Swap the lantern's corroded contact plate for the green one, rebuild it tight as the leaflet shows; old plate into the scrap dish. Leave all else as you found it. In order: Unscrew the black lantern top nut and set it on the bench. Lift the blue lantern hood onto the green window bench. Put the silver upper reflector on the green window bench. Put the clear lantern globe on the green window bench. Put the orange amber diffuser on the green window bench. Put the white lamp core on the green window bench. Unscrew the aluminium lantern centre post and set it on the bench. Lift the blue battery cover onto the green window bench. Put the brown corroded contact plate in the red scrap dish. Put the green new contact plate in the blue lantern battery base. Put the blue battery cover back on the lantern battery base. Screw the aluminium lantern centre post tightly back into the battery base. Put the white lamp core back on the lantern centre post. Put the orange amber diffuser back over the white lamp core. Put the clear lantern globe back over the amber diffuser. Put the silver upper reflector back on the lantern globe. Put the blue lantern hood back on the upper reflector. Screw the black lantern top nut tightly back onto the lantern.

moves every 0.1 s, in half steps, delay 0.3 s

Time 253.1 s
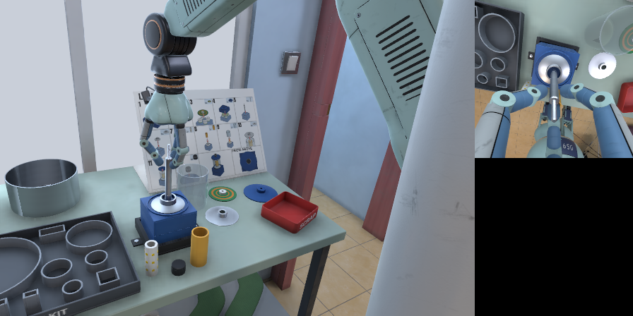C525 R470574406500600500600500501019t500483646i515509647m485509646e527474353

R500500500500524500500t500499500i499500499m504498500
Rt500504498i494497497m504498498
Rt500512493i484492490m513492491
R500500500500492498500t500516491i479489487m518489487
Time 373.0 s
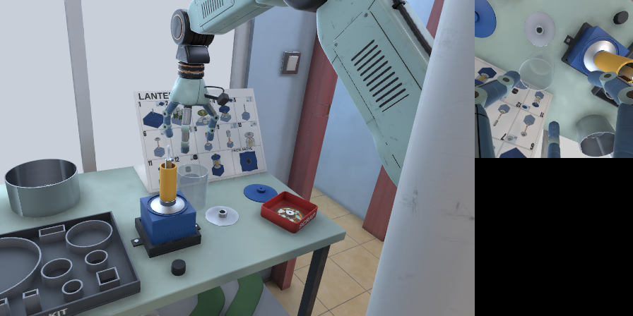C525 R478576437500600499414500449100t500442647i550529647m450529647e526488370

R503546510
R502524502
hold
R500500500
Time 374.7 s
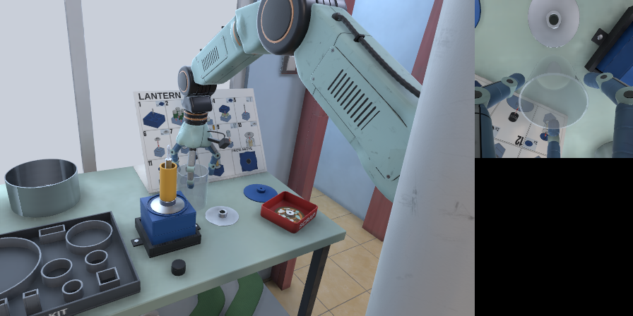C525 R480601443500600500414500450086t500448647i544526646m456525647e523500379

Rt500502500i496498500m504498500
R500498500t500506499i491495499m509495499
R500488500t500510499i485492498m515492498
R500474500
R500450498
R497426494
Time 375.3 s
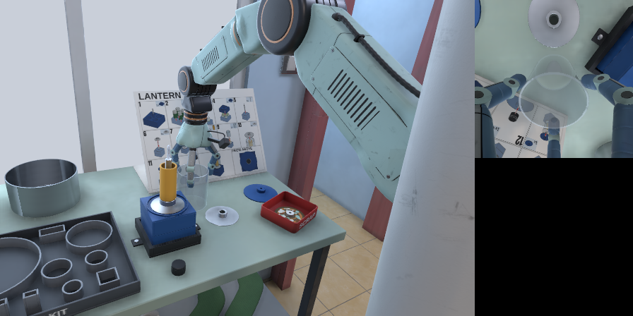C525 R480600443500600500414500450081t500451646i542524647m458524647e523500378

R496410486
R494404481
R493402475498500500500
R492404469
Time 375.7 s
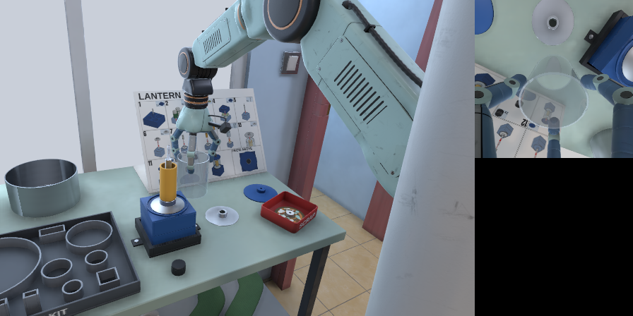C525 R479583441500600501414500450081t500451647i542524647m458524647e525493374

R490406463
R489408459500498500500
R487408455
R486414453
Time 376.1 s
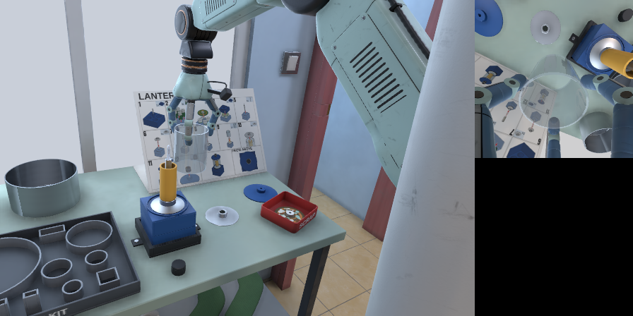C525 R477564435500600500414500450081t500451647i542524647m458524647e528484367

R486416447
R485418441
R482428436
R480440432498498500500
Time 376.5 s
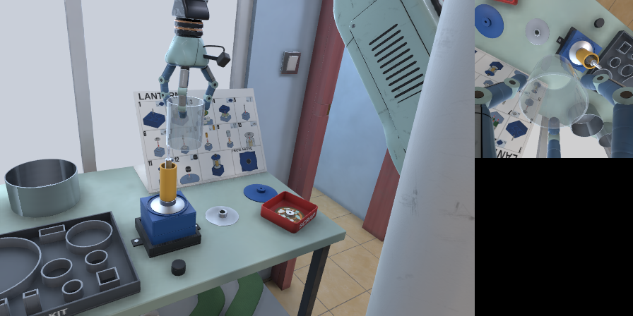C525 R475545424500600501414500449081t500451647i542524647m458524647e530476357

R483476438
R488514449
R492548469
R497570488
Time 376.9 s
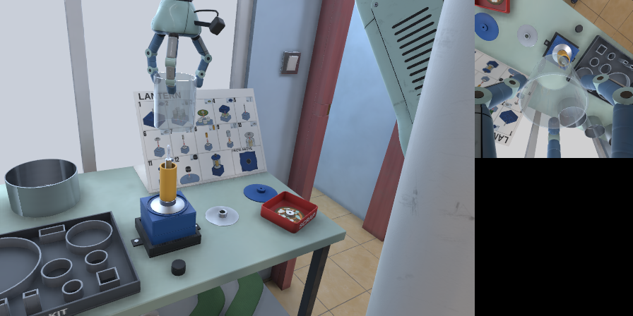C525 R471533410500600500414500448081t500451647i542524647m458524647e532470349

R498580496
R500576498
R502574500
R502574500
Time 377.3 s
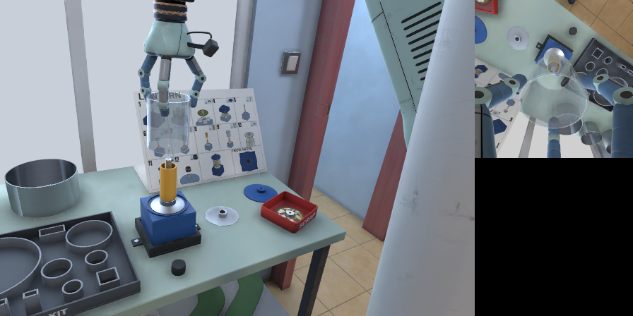C525 R470547406500600500414500448081t500451647i542524647m458524647e532470348

R500578500
R500572500
R500558500
R500542500
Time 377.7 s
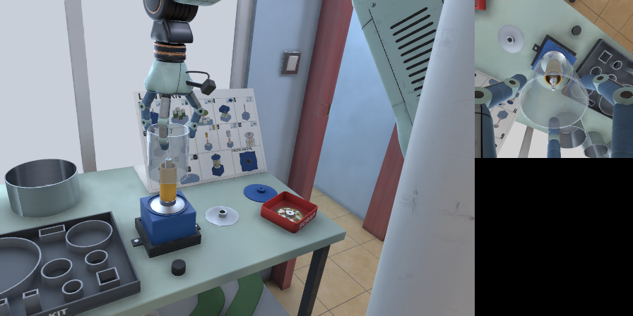C525 R470566406500600500414500448081t500451647i542524647m458524647e529472350

R500522500
hold
hold
hold
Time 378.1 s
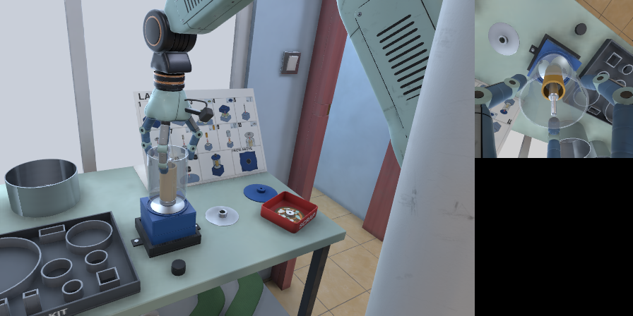C525 R470574406500600500414500448081t500451647i542524647m458524647e527474353

R500502500
R500506498
R500510498
R500510500
R500510500
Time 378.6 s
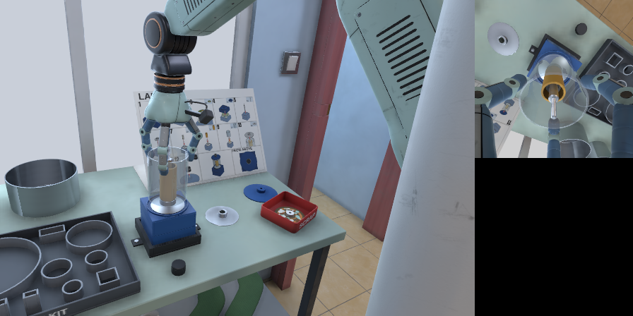C525 R470574406500600500414499448081t500451647i542524647m458524647e527474353

R500510500
R500510500
R500508500
R500506500
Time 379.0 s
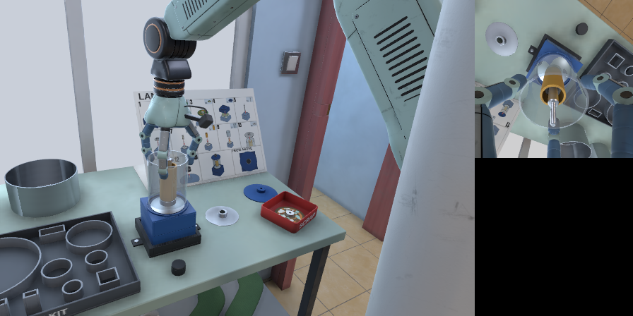C525 R470577406500600500414500448081t500451647i542524647m458524647e526475353

R500504500
R500504500
R500506500
R500506500
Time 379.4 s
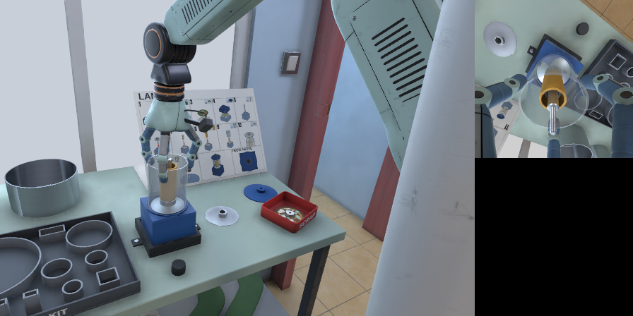C525 R470578406500600500414499448081t500451647i542524647m458524647e526476354

R500504500
R500504500
R500506500
R500500500
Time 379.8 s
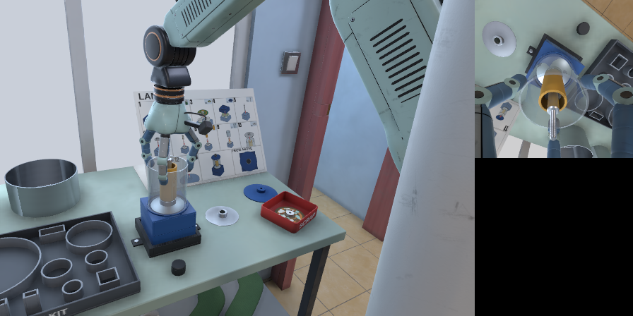C525 R469579406500600500414500448081t500451647i542524647m458524647e526476354

hold
hold
hold
hold
hold
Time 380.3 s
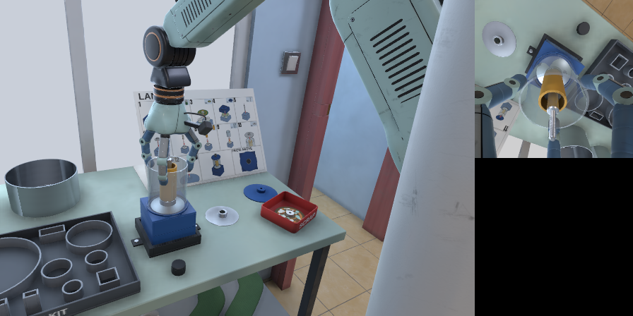C525 R469579406500600500414500448082t500451647i542525647m458525647e526476354

Rt500509499i487494498m512494498
Rt500504500i494497500m506497500
Rt500499500i501500500m499500500
Rt500497500i502501500m498501500
Rt500495500i504502500m496502500
Rt500494500i506503500m494503500
hold
Rt500498500i503502500m497502500
hold
R500488500500500498500
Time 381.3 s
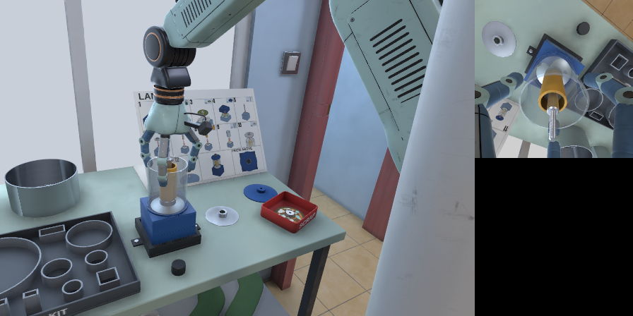C525 R469579406500600500414500448095t500444647i548528647m452528647e526476354

R500472500
R500452500
R500432500t500503500i498499500m501499500
R500424500t500513500i490494500m510494500
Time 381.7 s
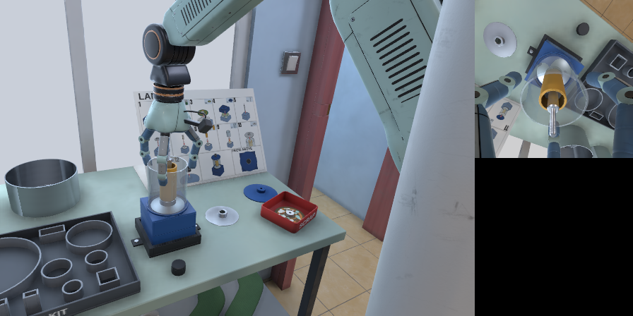C525 R469577406500600500414500448096t500444647i548528647m452528647e526475353

R500426500
R511452511t500511500i490494500m510494500
R527482523t500511500i490494500m510494500
R542514535t500512500i490494500m511494500
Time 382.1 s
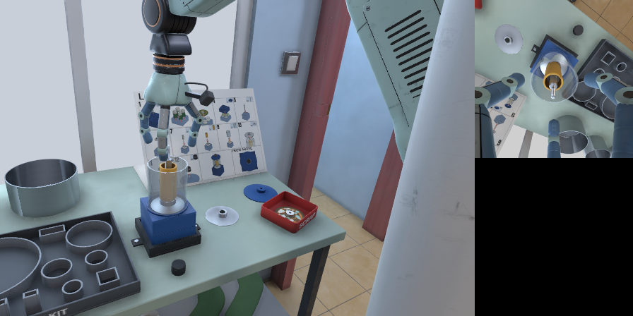C525 R470561406500600500414500448079t500454647i542524647m458524647e530472350

R555542542t500512500i489494500m511494500
R560560545t500502499i497498499m503498499
R557568544502502500500t500505499i493496498m507496498
R553574540t500501500i498499500m502499500
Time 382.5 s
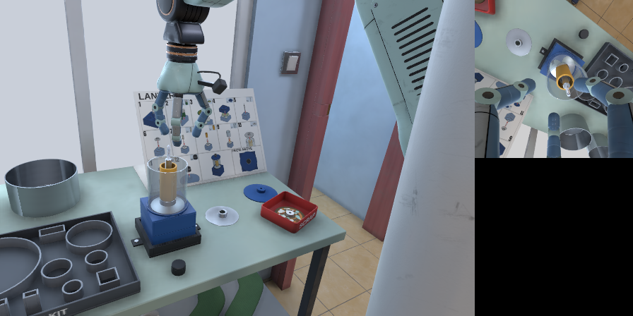C525 R478563413500600499414500448053t500467647i530518647m470518647e533471352

R551576538t500505499i495497499m505497499
R547580537t500507498i492495497m508495497
R542582533t500500501i500500501m500500501
R538586528500502500500t500502500i497498500m503498500
